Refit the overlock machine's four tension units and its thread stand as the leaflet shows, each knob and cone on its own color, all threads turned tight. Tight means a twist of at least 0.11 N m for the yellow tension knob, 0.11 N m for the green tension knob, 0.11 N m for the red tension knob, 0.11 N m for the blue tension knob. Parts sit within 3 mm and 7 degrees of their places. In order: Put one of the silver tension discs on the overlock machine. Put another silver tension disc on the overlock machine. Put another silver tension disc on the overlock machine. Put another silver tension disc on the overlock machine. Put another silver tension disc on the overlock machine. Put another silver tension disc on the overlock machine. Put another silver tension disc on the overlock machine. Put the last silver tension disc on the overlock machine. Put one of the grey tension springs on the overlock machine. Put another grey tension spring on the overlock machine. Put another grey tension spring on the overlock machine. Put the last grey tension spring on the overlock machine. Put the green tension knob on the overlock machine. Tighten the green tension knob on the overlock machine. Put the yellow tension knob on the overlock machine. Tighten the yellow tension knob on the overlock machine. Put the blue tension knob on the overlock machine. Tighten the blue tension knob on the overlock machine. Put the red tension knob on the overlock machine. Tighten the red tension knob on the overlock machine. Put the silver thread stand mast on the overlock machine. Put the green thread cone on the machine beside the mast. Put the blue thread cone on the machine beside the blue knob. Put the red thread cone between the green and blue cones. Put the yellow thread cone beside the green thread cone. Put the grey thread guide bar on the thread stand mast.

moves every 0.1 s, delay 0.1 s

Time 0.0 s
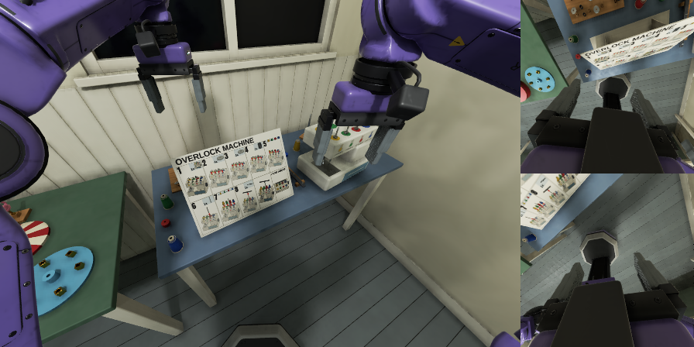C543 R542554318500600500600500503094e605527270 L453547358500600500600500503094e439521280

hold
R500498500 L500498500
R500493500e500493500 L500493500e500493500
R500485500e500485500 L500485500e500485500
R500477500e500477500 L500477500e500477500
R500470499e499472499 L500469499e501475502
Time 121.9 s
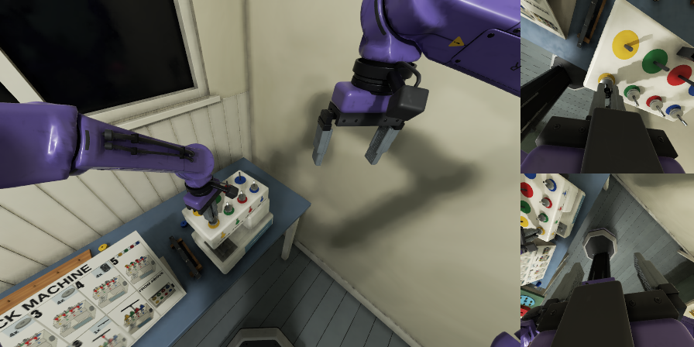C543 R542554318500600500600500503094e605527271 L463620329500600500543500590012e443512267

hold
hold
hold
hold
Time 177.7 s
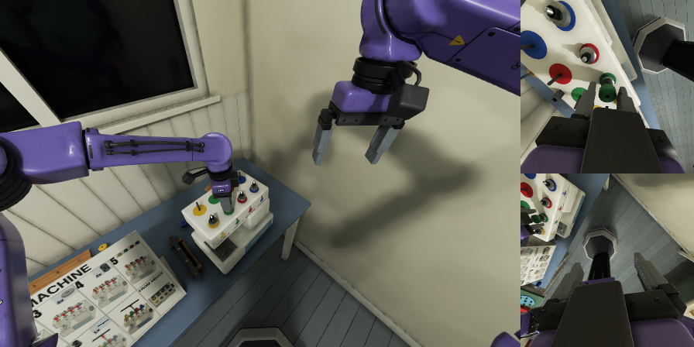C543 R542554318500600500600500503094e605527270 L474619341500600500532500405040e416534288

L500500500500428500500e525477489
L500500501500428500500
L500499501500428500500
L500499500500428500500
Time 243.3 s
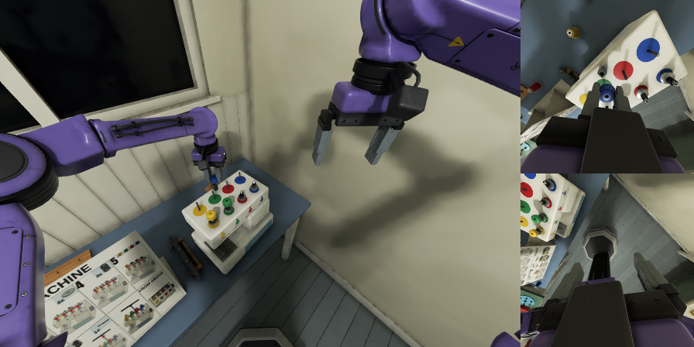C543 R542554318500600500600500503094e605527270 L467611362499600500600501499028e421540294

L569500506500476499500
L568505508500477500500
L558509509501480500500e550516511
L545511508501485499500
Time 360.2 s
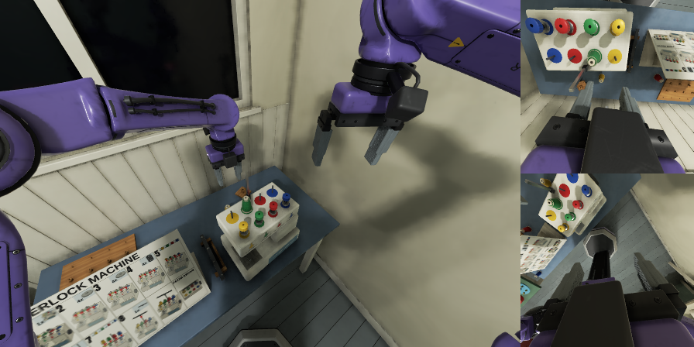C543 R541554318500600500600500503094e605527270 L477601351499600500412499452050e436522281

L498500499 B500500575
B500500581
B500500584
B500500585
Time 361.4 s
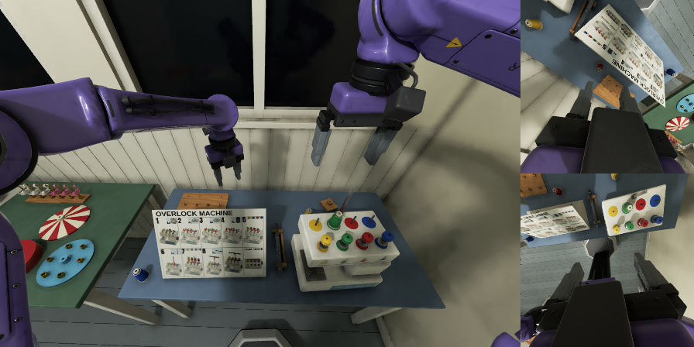C543 R541554318500600500600500503094e605527270 L476601351499600500412499452050e437522281

R502500500 B500500513
R503500499 L503499500
hold
hold
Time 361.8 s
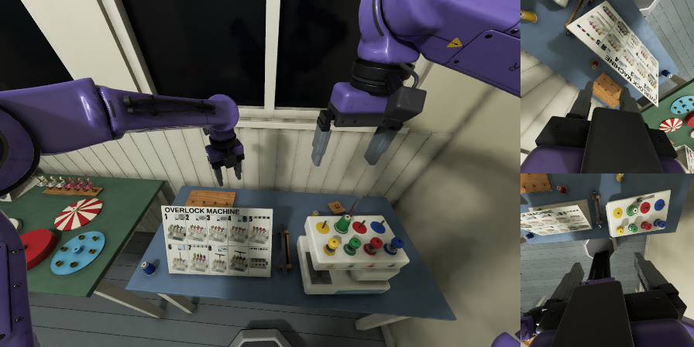C543 R541554318500600500600500503094e605527270 L477601351499600500412499452050e437522282

hold
hold
L486504499500495500500
L473508498500490500500
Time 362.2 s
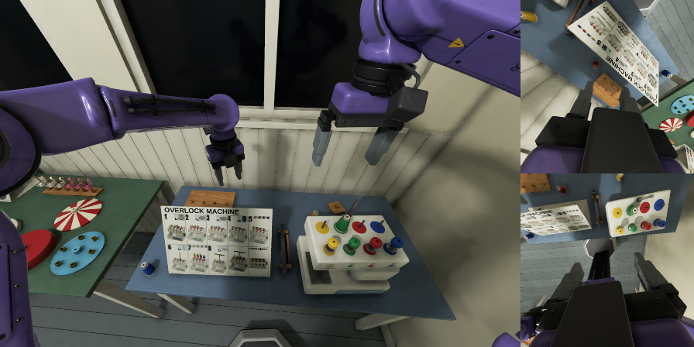C543 R541554318500600500600500503094e605527270 L476601351499600500413499451050e437522281

L454515497500483500500
L442520497500479500500
L433523496500476499500
L431523495500475499500
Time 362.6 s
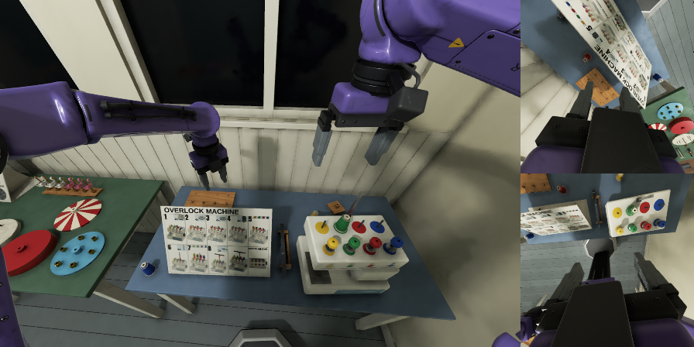C543 R541554318500600500600500503094e605527270 L459607350499600500425499433050e428521279

L432524492501474500500
L433525488500474500500
L435527484500475500500
L436529481500476500500
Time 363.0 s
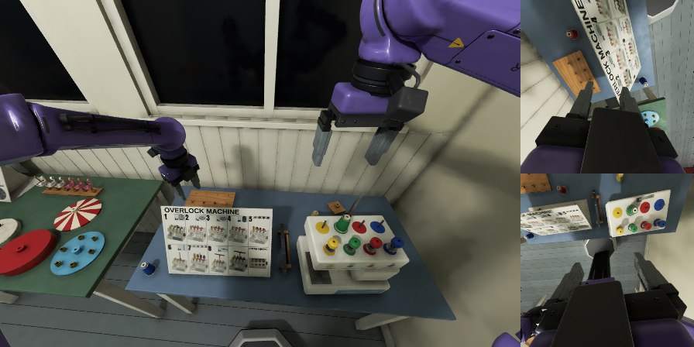C543 R541554318500600500600500503094e605527270 L437615347500600500448500414050e419521275

L439533478500476500500
L441536476500476501500
L445540474500475501500
L448543472500475501500
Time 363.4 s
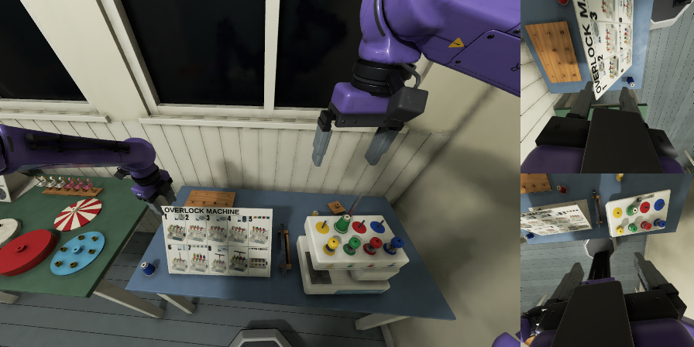C543 R541554318500600500600500503094e605527270 L417627339500600500474500403050e412522272

L452546471500476500500
L455549471500476500500
L458553471500477500500
L462556472500477500500
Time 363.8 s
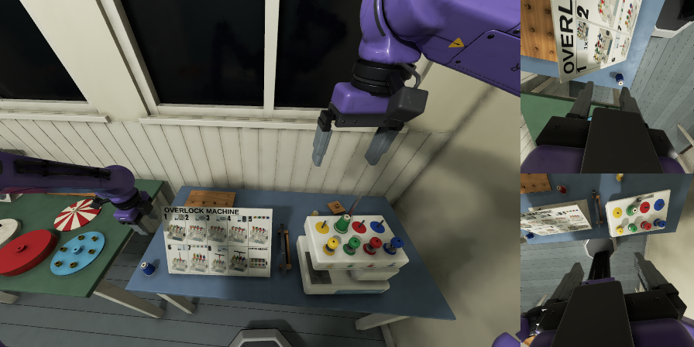C543 R541554318500600500600500503094e605527270 L401643330501600500502500400050e406526273

L466559472500477501500
L470561473500478501500
L473563475500480501500
L477563478500482500500
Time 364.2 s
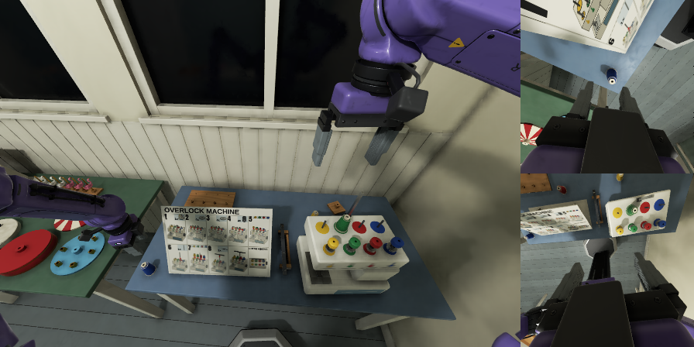C543 R541554318500600500600500503094e605527270 L391663321500600500527500404050e401536280

L483557483500486500500
L489547489501491500500
L495529495
L499514498
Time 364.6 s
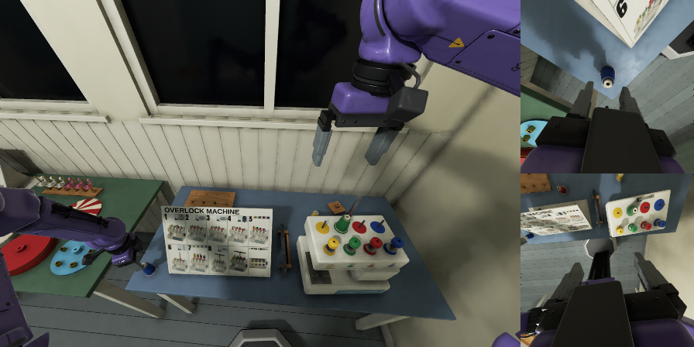C543 R541554318500600500600500503094e605527270 L386680316501600500539500408050e397548285

hold
hold
hold
hold
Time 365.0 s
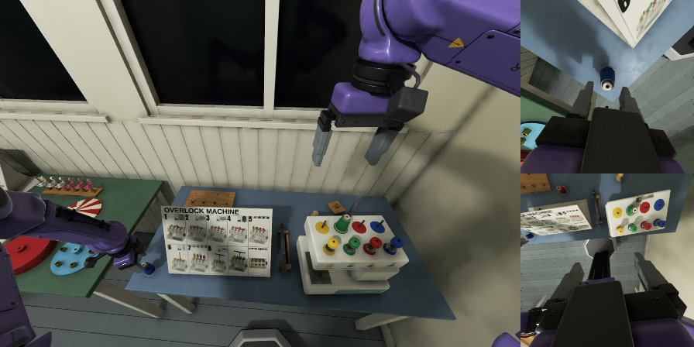C543 R541554318500600500600500503094e605527270 L386681316500600500540500408050e396549285

L500508500499500500500
L501516499
L501521499499500501500
L501520500
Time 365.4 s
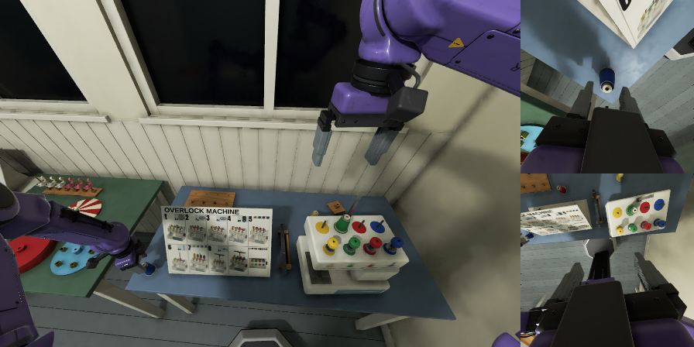C543 R541554318500600500600500503094e605527270 L386685316500600499540499408050e396552287

L500515500
L500511500
L500506500
hold
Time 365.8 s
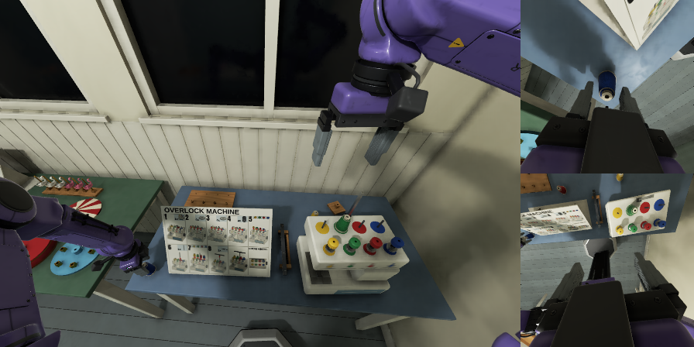C543 R541554318500600500600500503094e605527270 L386689316499600499539500408050e397556289

L500501500
L500500500500500500460
L500500500500500500460
L500500500500500500460
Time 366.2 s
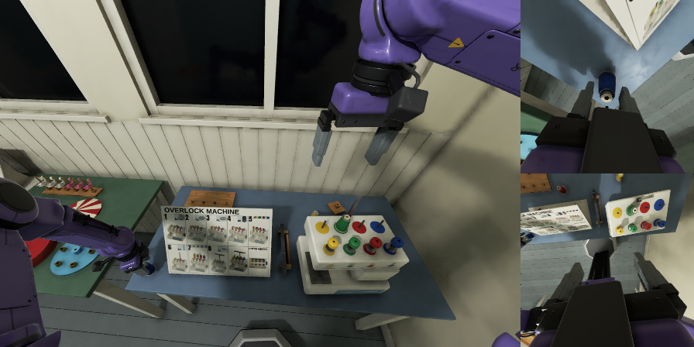C543 R541554318500600500600500503094e605527270 L386690316499600499539500408029e397556289

L500500500500500500490
L500500500500500500490
L500500500500500500490
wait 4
L500487500
L500474500
L500456500
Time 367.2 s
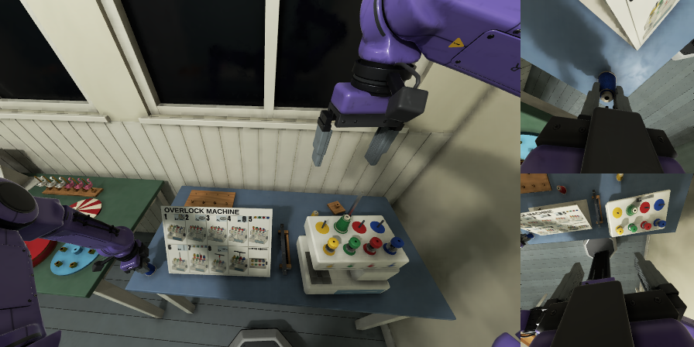C543 R541554318500600500600500503094e605527270 L386688316500600500539500408028e397553288

L501445500
L500437500e510450474
L500434499e512451470
L500433499e513453467
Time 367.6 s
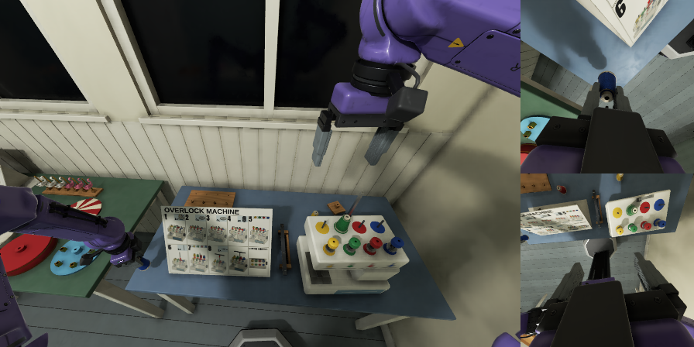C543 R541554318500600500600500503094e605527270 L386670316499600500539500408028e400538280

L500434499e513457464
L500434500e514461463
L500434500e515465462
L500433500e515468462
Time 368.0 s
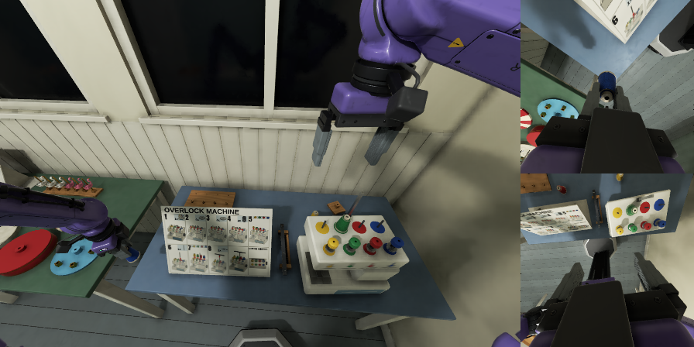C543 R541554318500600500600500503094e605527270 L386648316499600500540500408028e404524268

L500433499e516472462
L500433500e516475464
L500435500e519479468
L500444500e525482479
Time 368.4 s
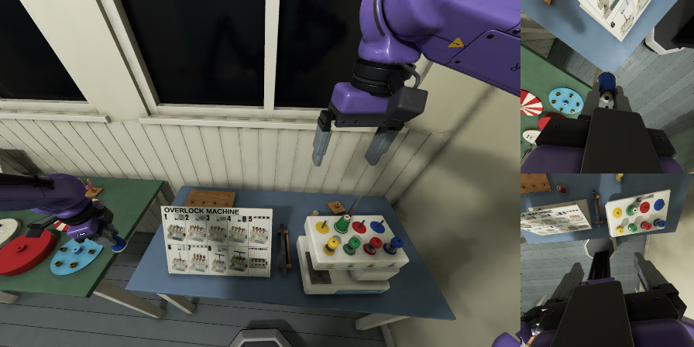C543 R541554318500600500600500503094e605527270 L386626316499600500540500408028e410515255

L500456500e530485491
L500473500e524491499
Le514495502
hold
